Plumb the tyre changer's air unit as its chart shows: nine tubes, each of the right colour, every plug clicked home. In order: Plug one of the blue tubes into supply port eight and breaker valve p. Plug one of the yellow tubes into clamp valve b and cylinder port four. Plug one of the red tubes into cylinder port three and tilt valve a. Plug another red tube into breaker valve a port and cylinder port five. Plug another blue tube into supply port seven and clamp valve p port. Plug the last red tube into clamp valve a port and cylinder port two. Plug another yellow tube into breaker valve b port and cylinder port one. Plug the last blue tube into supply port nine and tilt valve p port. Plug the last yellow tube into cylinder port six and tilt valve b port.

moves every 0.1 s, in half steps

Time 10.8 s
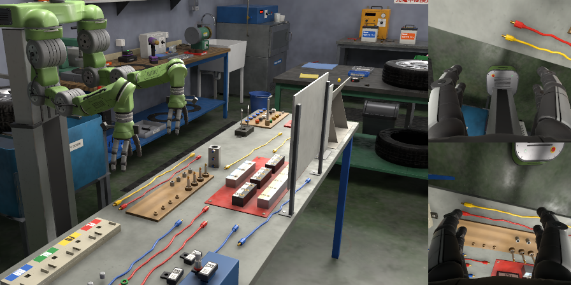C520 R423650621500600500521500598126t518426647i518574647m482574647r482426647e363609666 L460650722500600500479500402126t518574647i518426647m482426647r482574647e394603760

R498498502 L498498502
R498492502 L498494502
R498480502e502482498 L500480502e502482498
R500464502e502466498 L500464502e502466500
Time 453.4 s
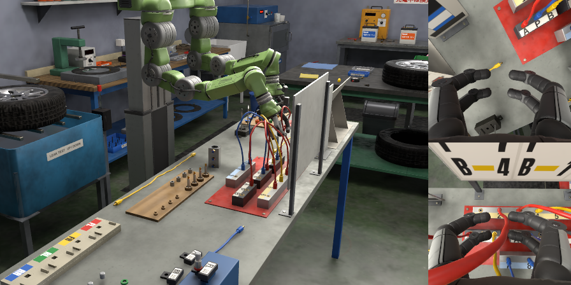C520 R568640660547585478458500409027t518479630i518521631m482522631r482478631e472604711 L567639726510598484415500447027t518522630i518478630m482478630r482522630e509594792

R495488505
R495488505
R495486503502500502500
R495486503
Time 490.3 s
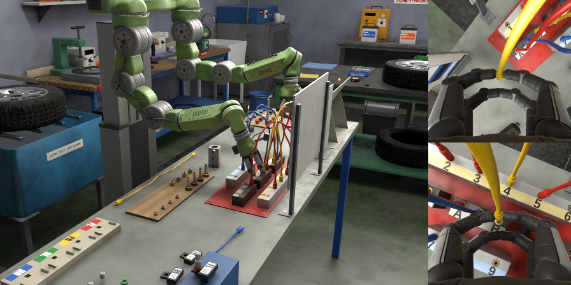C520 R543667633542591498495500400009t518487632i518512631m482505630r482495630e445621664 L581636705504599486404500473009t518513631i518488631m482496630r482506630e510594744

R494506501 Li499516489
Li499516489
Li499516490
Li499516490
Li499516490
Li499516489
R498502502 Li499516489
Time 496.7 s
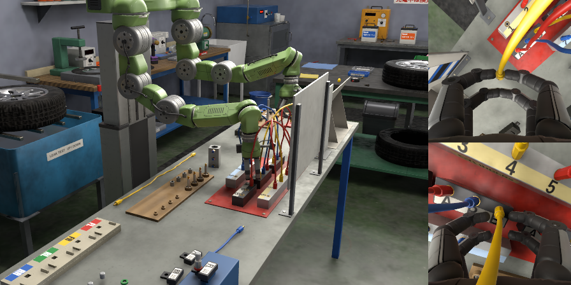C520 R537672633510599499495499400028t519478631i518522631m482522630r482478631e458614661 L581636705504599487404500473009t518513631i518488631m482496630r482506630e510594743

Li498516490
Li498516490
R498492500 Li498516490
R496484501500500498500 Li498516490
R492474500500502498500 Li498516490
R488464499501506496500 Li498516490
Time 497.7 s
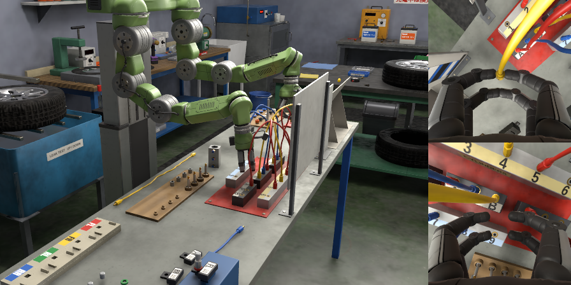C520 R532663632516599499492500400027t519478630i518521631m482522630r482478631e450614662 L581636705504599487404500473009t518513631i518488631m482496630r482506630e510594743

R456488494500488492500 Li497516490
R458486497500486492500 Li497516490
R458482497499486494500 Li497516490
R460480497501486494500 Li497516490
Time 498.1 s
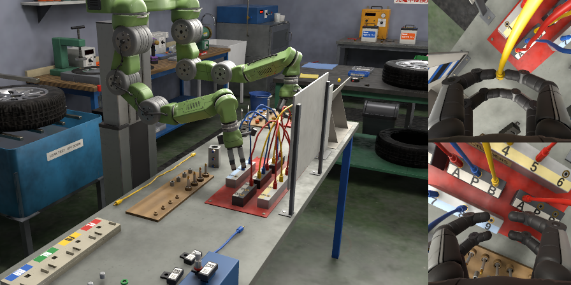C520 R524660631522597500502500400027t519478630i518521631m482522630r482478631e441616665 L581636705504599487404500473009t518513631i518488631m482496630r482506630e510594743

R460478495501488494500 Li497516490
R462476494501488494500 Li497516490
R470482495501490496500 Li497516490
R486492499 Li497516490
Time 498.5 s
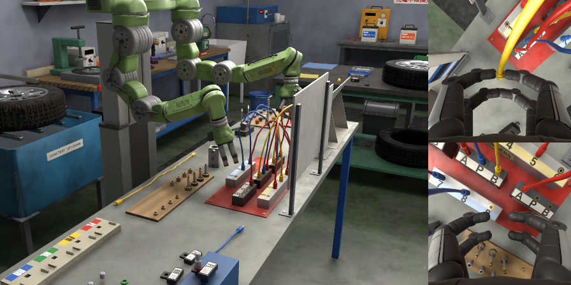C520 R515655629527596503512500401027t519478630i518521631m482522630r482478631e435616666 L581636705504599487404500473009t518513631i518488631m482496630r482506630e510594743

Li497516490
Li497516490
Li497516490
L503500497498504500500i497516490
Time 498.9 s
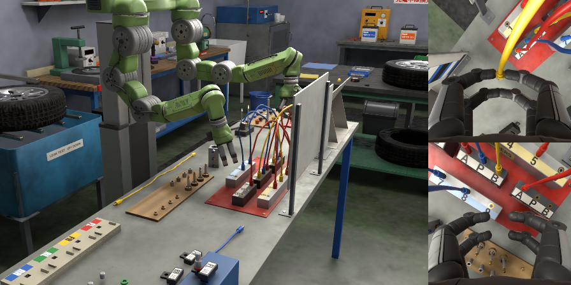C520 R515655629527596503512500401027t519478630i518521631m482522630r482478631e435616666 L581636705504599487404500473009t518513631i518488631m482496630r482506630e510594743

L510504490494508499500i497516490
L521510480490514498500i497516490
L529516470488520497500i497516490
L531522464486522497500t500490494i497517489m500516489r500484490
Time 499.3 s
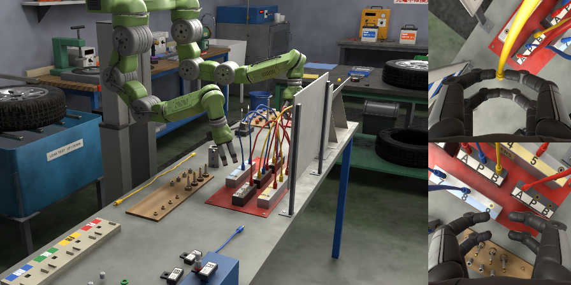C520 R515655630527596503512500401027t519478630i518521631m482522630r482478631e435616666 L585638701503598481402499482009t518513631i518488631m482496630r482506630e514594742

L529528463484520497500t500488492i497520486m500518486r500482487
L520532464484518497500t500486491i497523484m500521484r500479485
L514536464484518497500t500484490i498525481m500523481r500477482
L506538462484516497500t500482488i498527478m500525478r500474479
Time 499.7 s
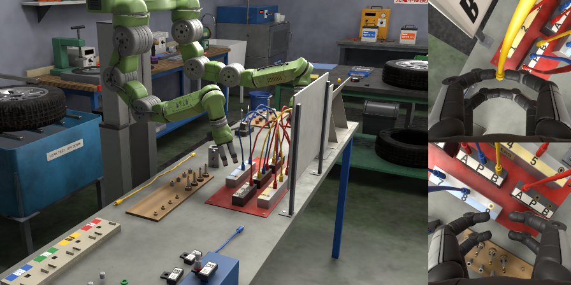C520 R515655629527596503512500401027t519478630i518521631m482522630r482478631e435616666 L590645692500596471400499497009t519513630i518488631m482496630r482506630e519596740

L500540463486512499500t500481486i498529475m500527475r500472476
L496542464488510499500i498529476
L492540463490508500500t500481487i498529476r500473477
L486538460490506498500i498529476
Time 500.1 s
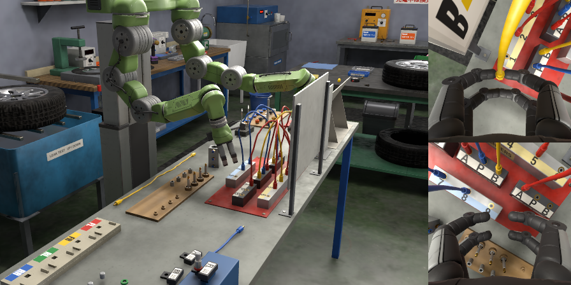C520 R515655630527596503512500401027t519478630i518521631m482522630r482478631e435616667 L590654684497593463400499505009t519512630i518488631m482496630r482506630e521599739

L485534458492504498500i498529476
L481532457494502499500i498529476m500527476
L479528454496502499500i498529476
L482522463496502499500i498529476
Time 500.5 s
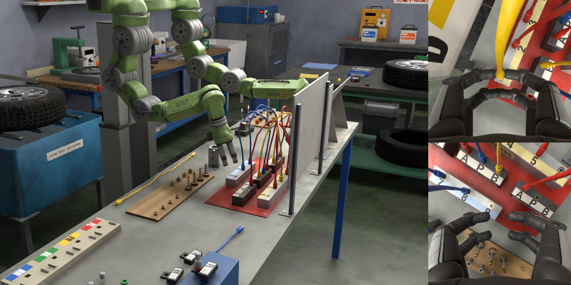C520 R515655629527596503512500401027t519478630i518521631m482522630r482478631e435616667 L587661674497591459400500507009t519512630i518488631m482496630r482506630e520601735

L486514470t499483489i498527479m500525479r500475480
L489510483i498526480m500524480r500476481
Lt499487492i498522485m500520485r500480486
Lt500491495i497517489m500515490r500485491
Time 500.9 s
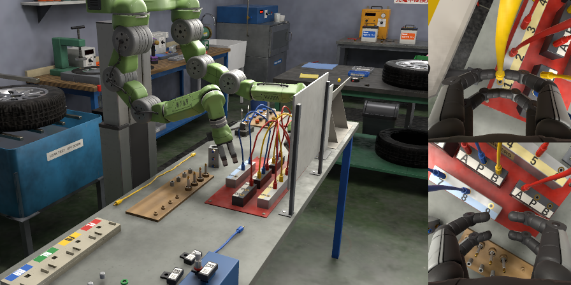C520 R515655629527596504512500401027t519478630i518521631m482522630r482478631e435616666 L585664670497591458400500508009t518513630i518488631m482496630r482506630e519602734

Li497516489r500486491
Li497516489m500514490
Li497516490
L498500502i497516490
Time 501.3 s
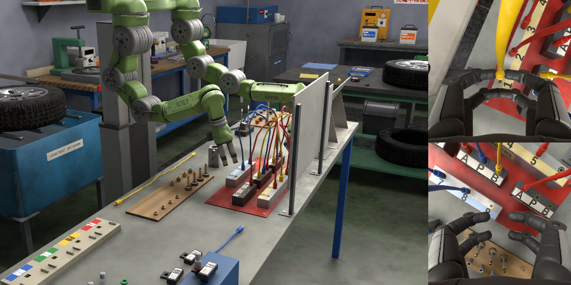C520 R515655629527596503512500401027t519478630i518521631m482522630r482478631e435616666 L585664670497591458400500508009t519513631i518488631m482496630r482506630e519602734

L498512508500498500500i497516490
L499522514i497516490
L499522514i497516490
L498514508i497516490
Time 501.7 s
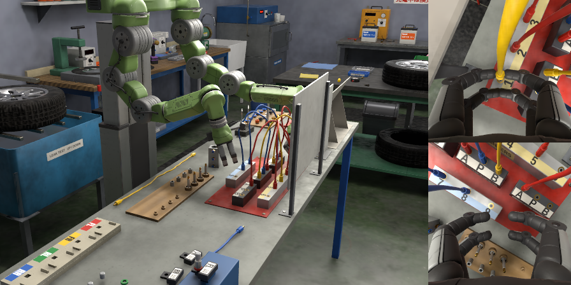C520 R515655629527596504512500401027t519478630i518521631m482522630r482478631e435616666 L585668672497591458400500507009t519513631i518488631m482496631r482506630e519603735

Li497516490
L498500502i497516490
Li497516490
Li497516490
Li497516490
L498502502i497516490
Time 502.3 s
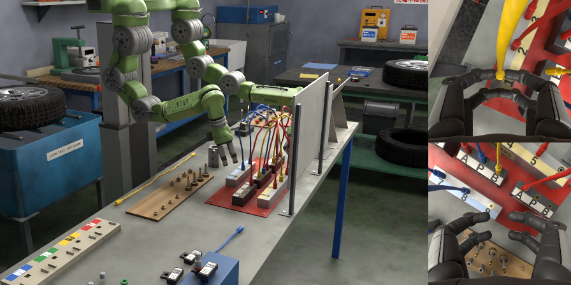C520 R515655629527596504512500401027t519478630i518521631m482522630r482478631e435616666 L585669672497591458400500507009t519513631i518488631m482496631r482506630e519604735

L499508504i497516490
L499510504i497516490
L497510505502500500500i497517489m500516489r500484490
L498506510510500500500t500488493i498520486m500519486r500482487
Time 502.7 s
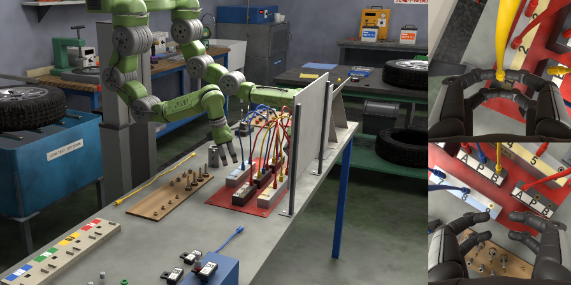C520 R515655629527596503512500401027t519478630i518521631m482522630r482478631e435616666 L585670672497591458400500507009t519513630i518488630m482496631r482506630e519604735

L499502514518500500500t500486492i498522485m500521484r500479485
L498502516527500498500t500484490i498525482m500523481r500477482
L498502516531500497500t500482488i498527479m500526478r500475479
L497502514535500498500t499480486i498529476m500528475r500473476
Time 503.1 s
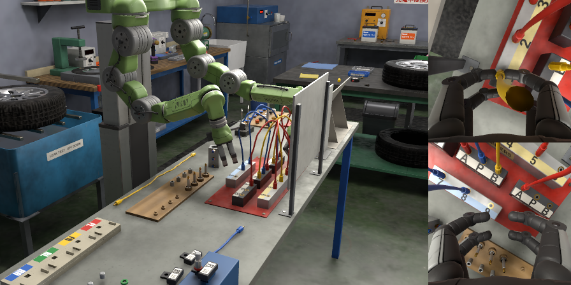C520 R515655629527596504512500401027t519478630i518521631m482522630r482478631e435616666 L586670675498596473400500507009t520513630i518488630m482496630r482506630e520600731

L498502510535500500500i498529476
L499502506523500499500i498529477
L497502503i498529477
Lt501480485i498529477
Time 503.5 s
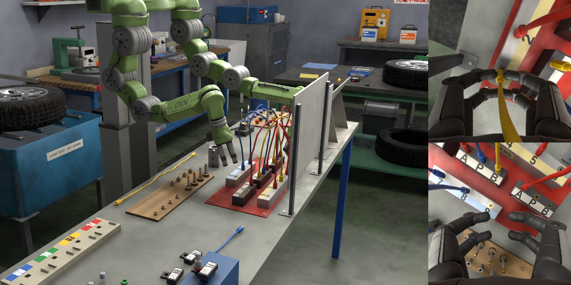C520 R515655629527596504512500401027t519478630i518521631m482522630r482478631e435616666 L585670675499599489400500507009t518513631i518488630m482496630r482506630e522596725

Li498529477
Li498529477
Li498529477
Li498529478
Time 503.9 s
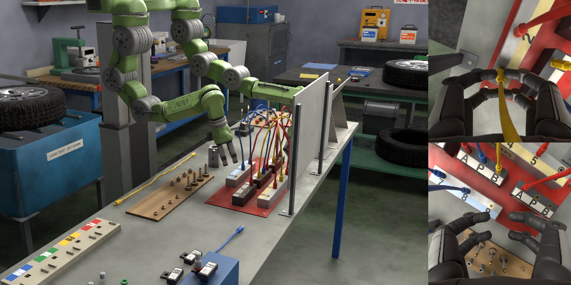C520 R515655629527596503512500401027t519478630i518521631m482522630r482478631e435616667 L585670676499599489400500507009t520513631i518488630m482496630r482506630e522596725

L498504500i498528478
L497504495i498528478
Li498528478
Li498528478
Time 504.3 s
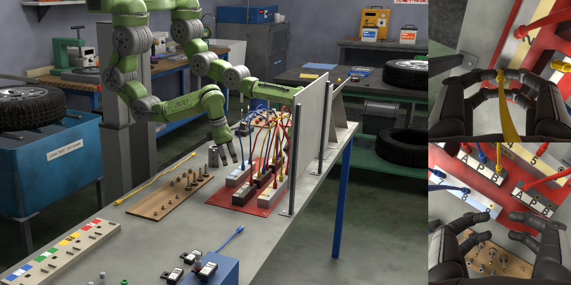C520 R515655630527596503512500401027t519478630i518521631m482522630r482478631e435616666 L585670675499599489400500507008t520513631i518488630m482496630r482506630e523595725

Li498528478
Li498528478
Li498528478
L496508501i498528478
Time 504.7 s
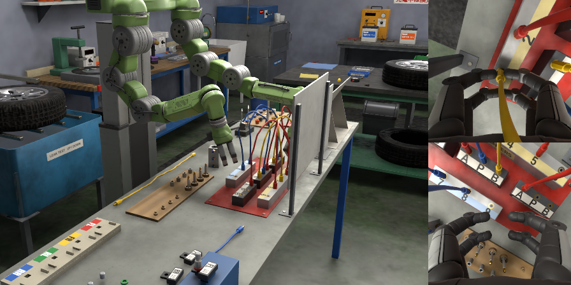C520 R515655630527596503512500401027t519478630i518521631m482522630r482478631e435616666 L585670675499599489400500507008t520513631i518488630m482496630r482506630e523595725

L495514503i499528478
L493518505i499528478
L490522506i499528479
L490524506i499528479
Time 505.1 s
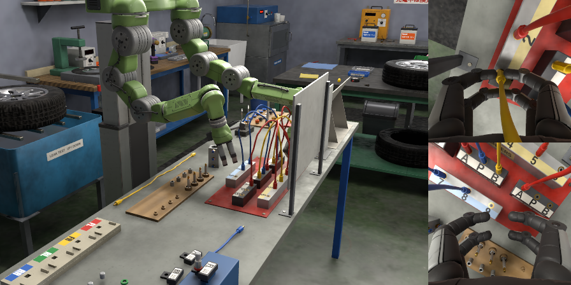C520 R515655629527596503512500401027t519478630i518521631m482522630r482478631e435616666 L585671675500599488400501507009t520513630i518488630m482496630r482506630e522596725

L490528508
L490528510
L490522518t499488492i500524483m500529475r500471476
hold
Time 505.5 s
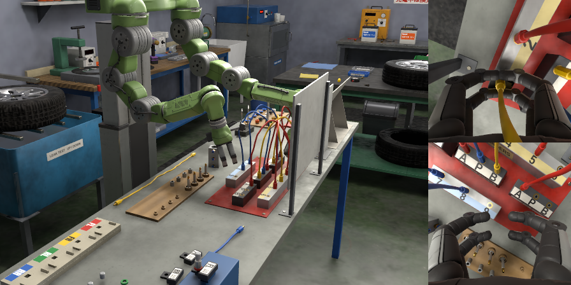C520 R515655629527596504512501401027t519478630i518521631m482522630r482478631e435616666 L585672673500599489400501507000t519505626i518494627m482496630r482506630e522596724

L489522520
Lt499487491i500524482
Lm500530475r500470476
hold
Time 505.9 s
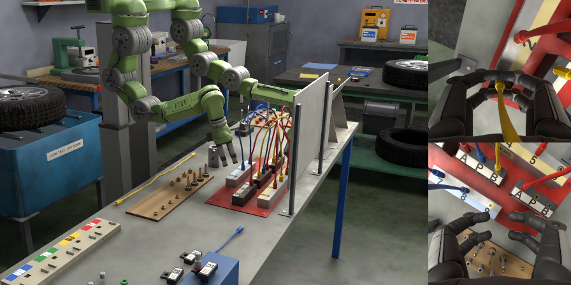C520 R515655629527596504512500401027t519478630i518521631m482522630r482478631e435616666 L585672673500599489400501507000t518505627i518494628m482496630r482505630e522596724

L491516521
L494510519m500528476r500471476
L496506518t500486490i500524481
L498502518m500528475
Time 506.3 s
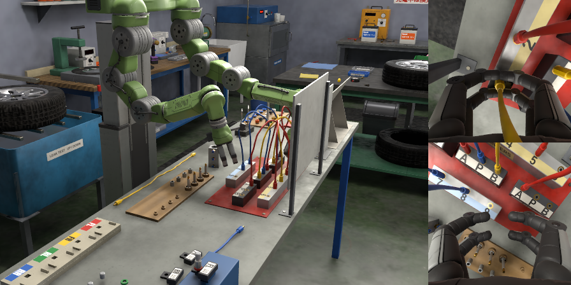C520 R515655629527596504512500401027t519478630i518521631m482522630r482478631e435616667 L585672673500599489400500507000t518505627i518495628m482496631r482505630e522596724

L498500518
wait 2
L497496505i500525480
hold
L498498508498500500500
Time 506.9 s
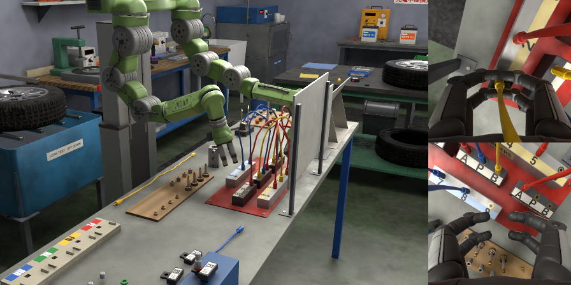C520 R515655629527596504512500401027t519478630i518521631m482522630r482478631e435616667 L585672673499599489400500507000t518505628i518495629m482496631r482505630e523595724

hold
hold
L497498503
Li500524480m500527475r500472476
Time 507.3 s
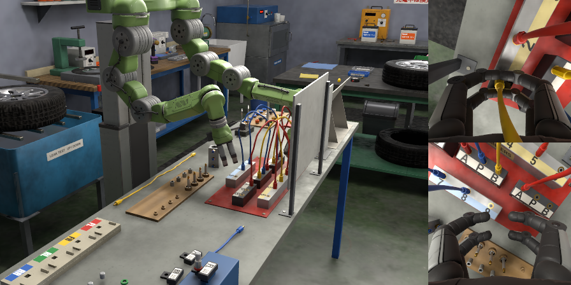C520 R515655629527596504512500401027t519478630i518521631m482522630r482478631e435616667 L585672673499599489400500507000t518505628i518495629m482496631r482505630e522595724

Lt500487489i500523480r500473476
Lm500526475
L497498503t500488489i500522480m500525475r500474476
Li500521480r500475476
Lt500489489m500524475r500476476
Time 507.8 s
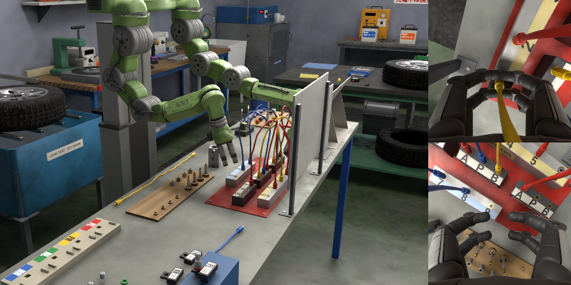C520 R515655629527596504512500401027t519478630i518521631m482522630r482478631e435616667 L585672673499599489400500507000t518505627i518495628m482495630r482505630e522595724

Lt501490489i500520481m500523476
Lt500490490i500519482m500522477r500477477
Lt500495494i500512488m500515484r500485484
Lt500506500i500496498m500498496r500503496
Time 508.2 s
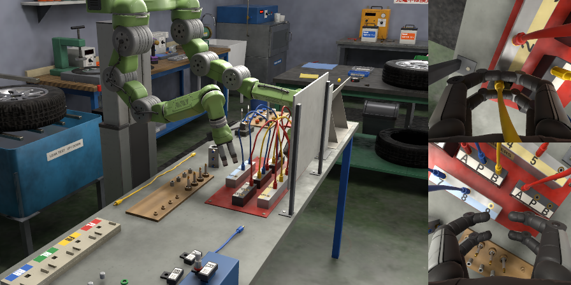C520 R515655629527596504512500401027t519478630i518521631m482522630r482478631e435616667 L585672673499599489400500507000t518507626i518496626m482494627r482505627e522595724

Lt500516504i500482504m500483502r500518502
Lt500517505i500480505m500480504r500520504
Lt500511504i500482506m500484505r500516505
Lt500503501i500493502m500494502r500506502
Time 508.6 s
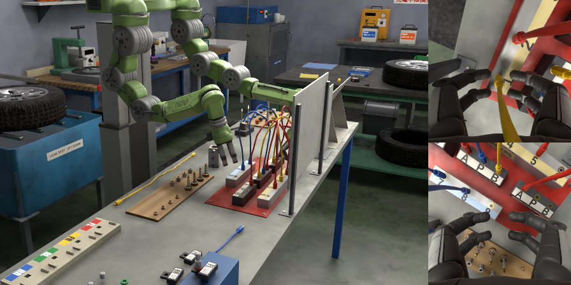C520 R515655629527596503512500401027t519478630i518521631m482522630r482478631e435616667 L585671673499599489400500507030t518523630i518477631m482477631r482523630e522595724

Lt500499500i500500501r500500501
Lt500498500i500503499m500502500r500498500
Lt500498500i500503499m500502500r500497500
Lt500498500i500503499m500503500
Li500502500r500498500
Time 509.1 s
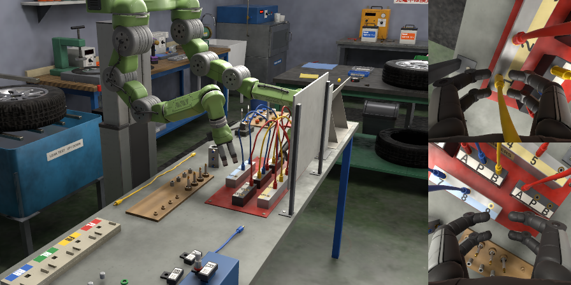C520 R515655629527596504512500401027t519478630i518521631m482522630r482478631e435616666 L585672673499599489400500507025t518520630i518480631m482479631r482520630e522595724

Lt500498500
Li500501500m500501500r500499500
L500498502502500500500i500501500m500501500r500499500
hold
L498498502m500501500r500499500
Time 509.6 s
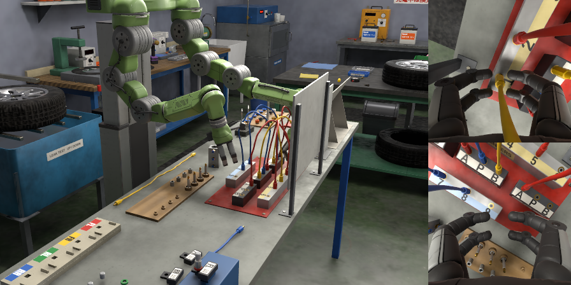C520 R515655629527596503512500401027t519478630i518521631m482522630r482478631e435616667 L585671673499599489400500507022t518519630i518481631m482481631r482519630e523595723

Lt500499500i500501500m500501500r500499500
hold
L497498503
L498494510
L498486516
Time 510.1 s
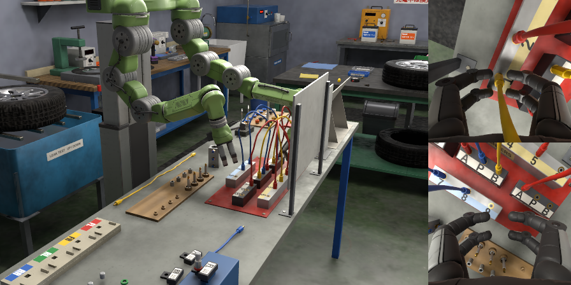C520 R515655629527596504512500401027t519478630i518521631m482522630r482478631e435616667 L585671674499599490400500507020t518518630i518482631m482482631r482518630e522595724

L499488514
L498494510
hold
hold
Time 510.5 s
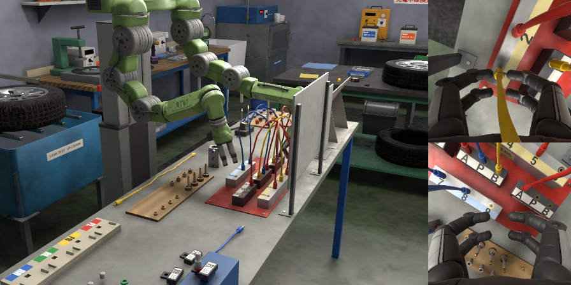C520 R515655629527596504512500401027t519478630i518521631m482522630r482478631e435616667 L585670675499599490400500507020t518518630i518482631m482482631r482518630e522596725

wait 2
Lt500497500i500504500m500504500r500496500
Lt500496500i500505500m500505500r500495500
Li500505500m500505500
Lt500497500i500502500m500505500r500495500
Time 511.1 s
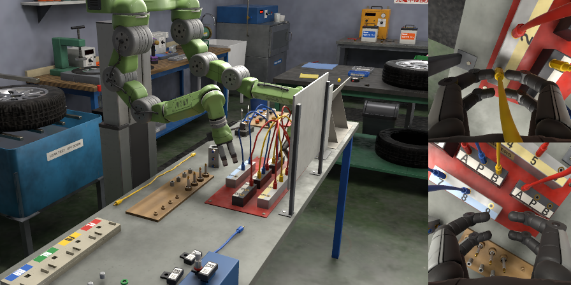C520 R515655629527596504512500401027t519478630i518521631m482522630r482478631e435616667 L585670675499599490400500507013t518515630i518485631m482486631r482514630e522596725

L498498502t500497500i500499500m500505500r500495500
Lt500502500m500505500r500495500
Lm500505500r500495500
Lm500505500r500495500
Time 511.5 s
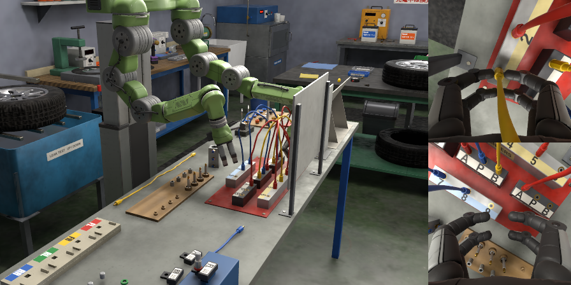C520 R515655629527596504512500401027t519478630i518521631m482522630r482478631e435616667 L585670675499599490400500507015t518515630i518484631m482491631r482509630e522596725

Lm500505500r500495500
Lt500493498i500509496m500507496r500493496
Lt500485493i500520488m500518487r500483487
Lt500480487i500529479m500526477r500475477
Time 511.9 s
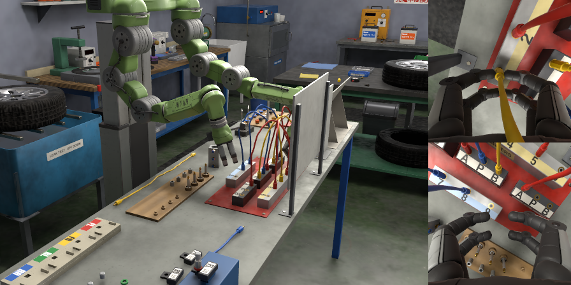C520 R515655629527596504512500401027t519478630i518521631m482522630r482478631e435616667 L585670675499599490400500507010t518512630i518486630m482495630r482506630e522596725

Lt500482487i500528479m500526477r500475478
Lt501482487i500529478m500526478r500474479
Lt501482488
Lt501485491i500525484m500521484r500479485
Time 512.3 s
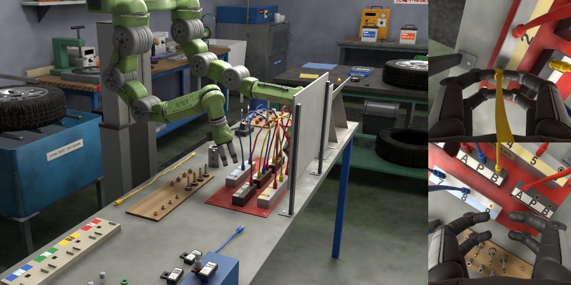C520 R515655629527596504512500401027t519478630i518521631m482522630r482478631e435616667 L585670675499599490400500507009t519511629i518486630m482495629r482505629e522596725

Lt500489494i500520488m500516489r500484489
Lt500492495i500516491m500513492r500487492
hold
hold
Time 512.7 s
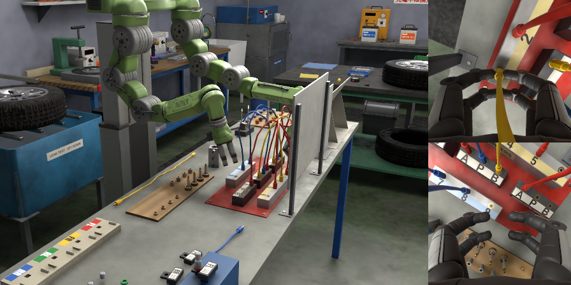C520 R515655629527596503512500401027t519478630i518521631m482522630r482478631e435616667 L585670675499599490400500507009t519511630i518486631m482495630r482505629e522596725

Lt500491494i500518489m500515490r500485490
Lt500489493i500520487m500517488r500483488
Lt500487492i500523485m500519486r500481486
Lt500485490i500525482m500522483r500478483
Lt500484488i500528479m500524480r500476481
Lt500482487i500530477m500526478r500474478
hold
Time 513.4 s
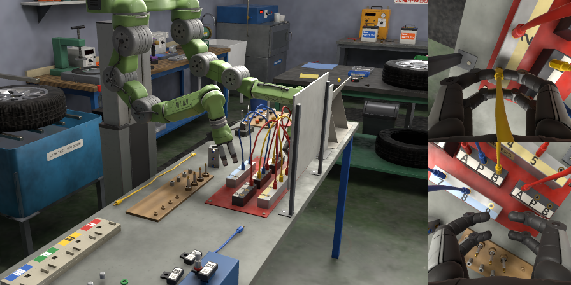C520 R515655629527596503512500401027t519478630i518521631m482522630r482478631e435616667 L585670675499599490400500507009t519511630i518486631m482495630r482505629e522596725

hold
hold
L496506501
L493510503
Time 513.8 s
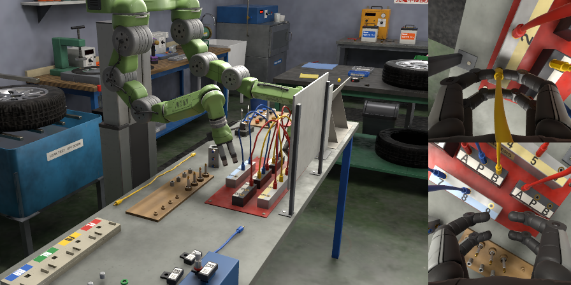C520 R515655629527596503512500401027t519478630i518521631m482522630r482478631e435616667 L585670675499599489400500507009t519511630i518486631m482495630r482505629e522596725

L493516505
L493522505
L490524506
L488528508
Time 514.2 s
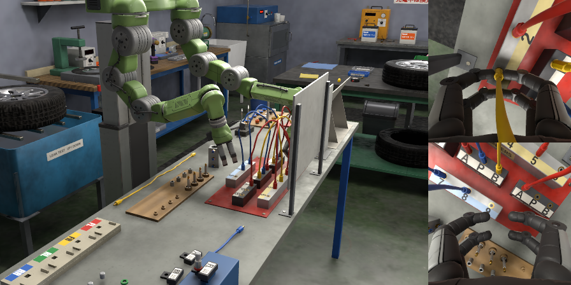C520 R515655630527596503512500401027t519478630i518521631m482522630r482478631e435616666 L585671675500599488400501507009t519511629i518485630m482495630r482505629e522596725

L488530508
L486528507
hold
hold
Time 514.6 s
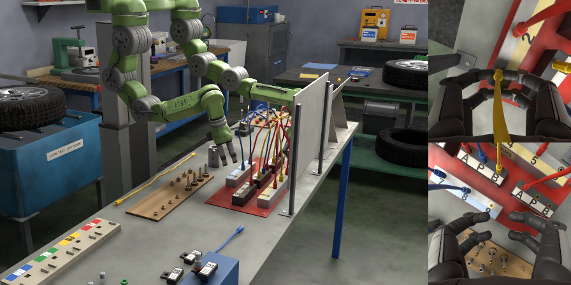C520 R515655630527596503512500401027t519478630i518521631m482522630r482478631e435616666 L585672675501599488400501507010t519511629i518485630m482495630r482505629e521597726

hold
L488526508
L490520506
L490514506
L493510505
L493506503
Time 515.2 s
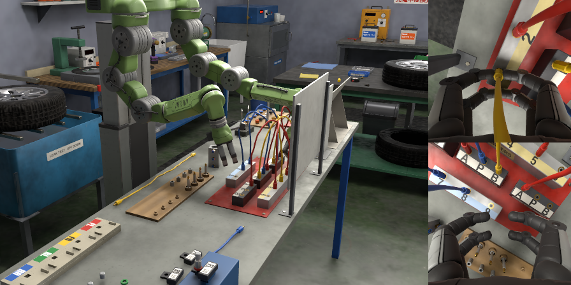C520 R515655629527596504512500401027t519478630i518521631m482522630r482478631e435616666 L585672675500599488400501507009t519511629i518485630m482495630r482505629e522597725

hold
L493506503
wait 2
L498498502500500500500
hold
